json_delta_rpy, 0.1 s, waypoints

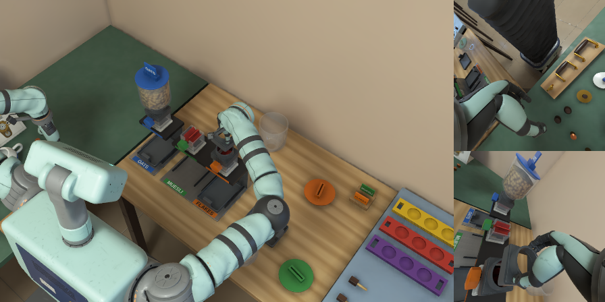R 597 4 295, -1 -1 -100, 65 76 -1, 51, tips 13 9 104, 18 72 105, 3 72 105. L 289 498 220, 7 54 -84, 4 84 54, 31, tips 13 -9 104, 12 -69 105, 5 -37 62. Base. Camera -165 -556 1478, 48 35 -80, 58 -81 -1

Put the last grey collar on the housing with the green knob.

{"right": {"position": {"x": -2.0, "y": 32.7, "z": -0.8}, "rotation": {"roll": 0.2, "pitch": -0.5, "yaw": 1.8}, "grip": 0.45, "thumb": {"thumb_x": 1.1, "thumb_y": 16.1, "thumb_z": -2.0}, "index": {"index_x": -0.6, "index_y": -9.2, "index_z": -0.6}, "middle": {"middle_x": 0.2, "middle_y": -7.3, "middle_z": -0.9}}, "left": {"position": {"x": 0.0, "y": -0.8, "z": 0.4}, "rotation": {"roll": 0.1, "pitch": 0.0, "yaw": 0.0}, "thumb": {"thumb_x": 0.2, "thumb_y": -0.3, "thumb_z": 0.4}, "index": {"index_x": 0.0, "index_y": 0.2, "index_z": 0.0}, "middle": {"middle_x": 0.0, "middle_y": -0.1, "middle_z": -0.6}}, "base": {"forward": -0.2, "left": 0.3, "turn_left": 0.0}}
